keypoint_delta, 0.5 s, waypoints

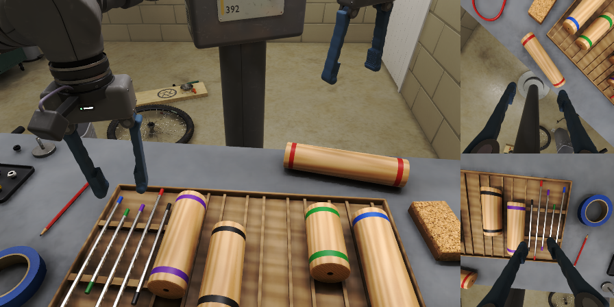R -183 316 324, 0 100 -6, -99 -1 -13, 44. L 224 250 551, 0 100 0, -90 0 -43, 94. Camera 475, -3 63 77, 100 5 0

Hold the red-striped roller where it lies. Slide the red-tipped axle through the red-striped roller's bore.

R501566503465495454526496475 L510580446554500458445500540
